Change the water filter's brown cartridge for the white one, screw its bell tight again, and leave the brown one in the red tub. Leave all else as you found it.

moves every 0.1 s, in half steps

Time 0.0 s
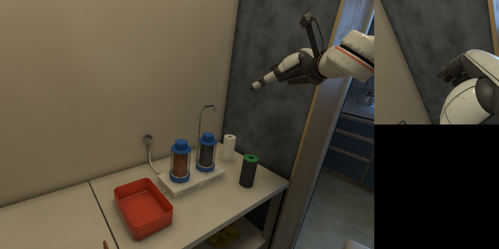C522 R571522426446553566563474573136t521485675i530648677m506649678r482650673l460647646e683510317

R503500501
hold
Ri501500500m501500500r500485502l500497502
R505500501i503500500m502500500r501441491l502469509
Ri503500500m503500500r502416458l509424494
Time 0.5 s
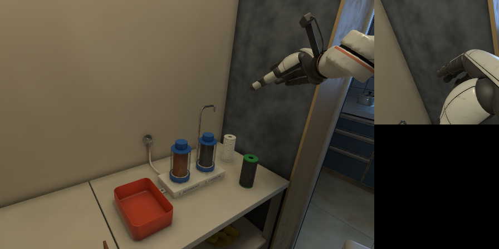C522 R572522426446553566563474573136t521485675i532648677m507649678r483607670l462626654e683510317

Rr503430425l510414454
Rr502469440l506446436
Rr501494471l501487452
Ri501500500r501500495l500501479
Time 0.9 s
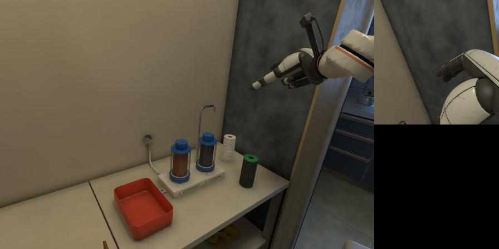C522 R572522426447553566563474573136t521484675i533648677m509649678r485556601l469555591e683510317

Rr501500497l501500495
R503496501r501500497l501499496
R503484501r500500497l501500497e494482506
R503470501r500500497e494464506
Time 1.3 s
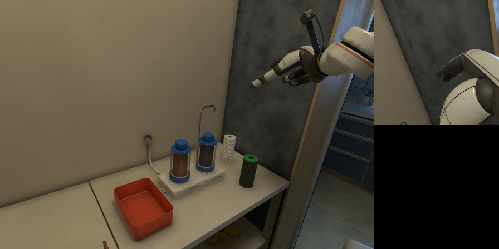C522 R571521426447553566563474573136t521484675i534648677m509649678r486556598l470554586e683509317

R505458501r500500497l500501499e494454506
R505450501e494454506
R504450502r500501498e494454506
R503454501e492454507
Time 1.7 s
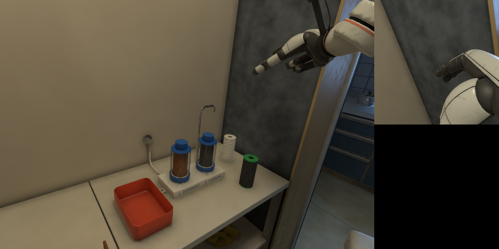C522 R571509426447553566563474573136t521484675i534648677m509649678r486557594l470555585e683500317

R503460501e494456506
R504460500e494456506
R505462501e494456506
R504460502e494454506
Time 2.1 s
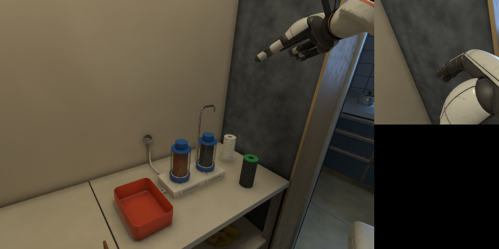C522 R572500426447553566563474573136t521484675i534648677m509649678r486557594l470555585e683491317

R503462501e494456506
R504462500e494456506
R505468501e494456506
R504480502e494464506
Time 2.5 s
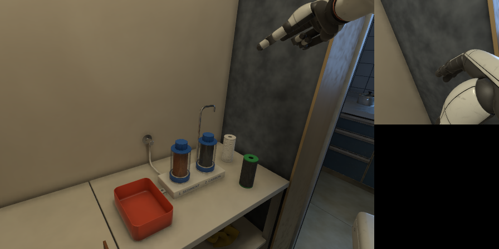C522 R572493426447553566563474573136t521484675i534648677m509649678r486557594l470555585e683482317

hold
hold
hold
hold
hold
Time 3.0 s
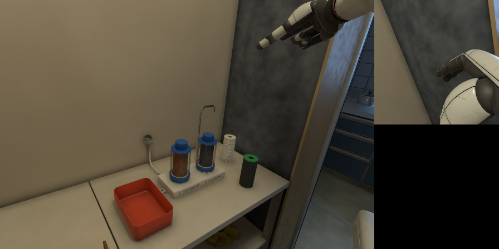C522 R571492426447553566563474573136t521484675i534648677m509649678r486557594l470555585e683480317

B502503500
B508511500
B518524500
B526535500
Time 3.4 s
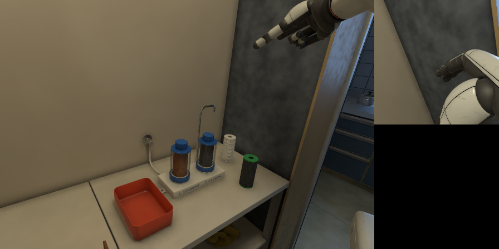C522 R568492425446553566563474573136t521484675i534648677m509649678r486557594l470555585e677480315

B531542500
B531542500
B528538500
B521528500
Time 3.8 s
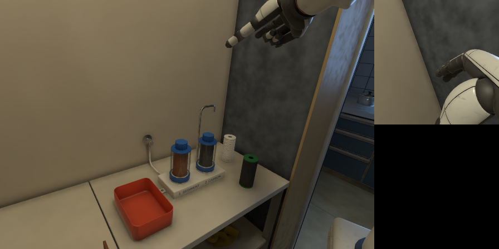C522 R546492417446553566564474573136t521484675i534648677m509649678r486557594l470555585e656480308

B513517500
hold
hold
hold
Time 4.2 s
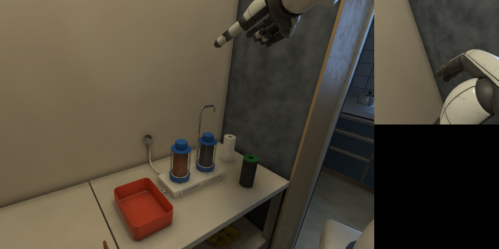C522 R540492416447553566564474572136t521484675i534648677m509649678r486557594l470555585e650480307

hold
hold
hold
hold
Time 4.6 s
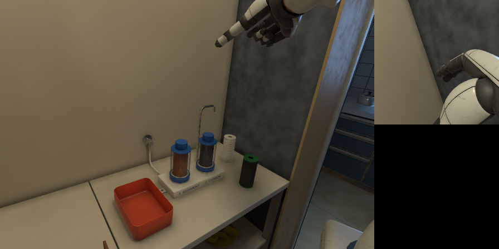C522 R540492416446553566563474573136t521484675i534648677m509649678r486557594l470555585e651480307

R494510501496502498500t500502501i500495501m500498500
R487522501491504496500t500507501i500489501m500492500
R474538504484506493500t500511501i500486501m500488500
R466552506478510490500t500512501i500489500m500488500
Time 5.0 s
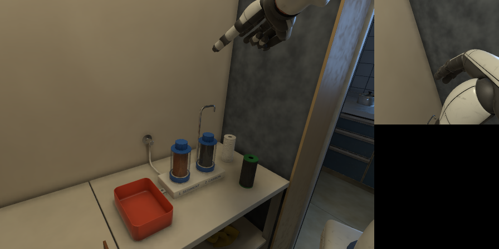C522 R537497416450559564565477573126t521492676i534637678m509641678r486557594l470555585e646478310

R454568509472514484500t500512500i500489500m500488500
R446580511466516483500t500512500i500489500m500488500
R443588510464516482500t500511500i500489500m500488500
R443588510464514482500t500512500i500489500m500488500
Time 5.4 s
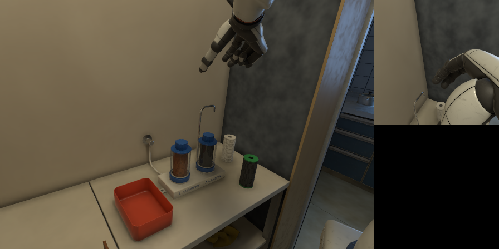C522 R527515417465578552571486569096t521507677i534623678m509626678r486557594l470555585e625472318

R443588510464514482500t500511500i500490500m500488500
R444588512464516482500t500510500i500496500m500495500
R444588512464516482500t500503500i500496500m500495500
R445590514465516484500t500503500m500496500
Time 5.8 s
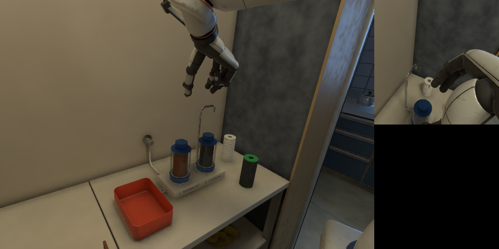C522 R515536419483593531578494562075t521518677i534614678m509616678r486557594l470555585e598475330

R449586512466514486500t500502500m500498500l500500499
R452586513466514486500t500501500m500499500
R458580511471512487500t500506499i500497499m500497499r500500499
R466574509478508490500t500501500i500500499m500499500r499500500
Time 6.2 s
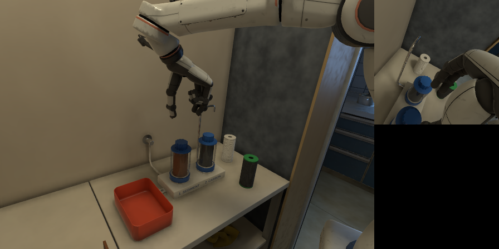C522 R506553420495599511584498555071t521520677i534612678m509613678r486557594l470555584e574487344

R478558506485506495500i500501500l501500500
R488544503492504498500
R496526500496500500500
R500514500
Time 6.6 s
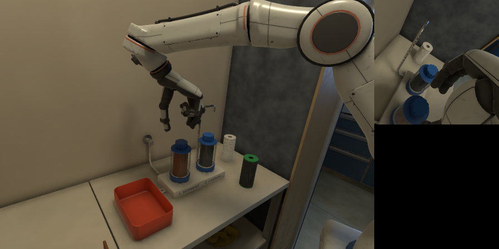C522 R502566420500600500586500551070t521521677i534612678m509612678r485557594l470555584e566494349

R503504501
hold
hold
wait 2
R504498500
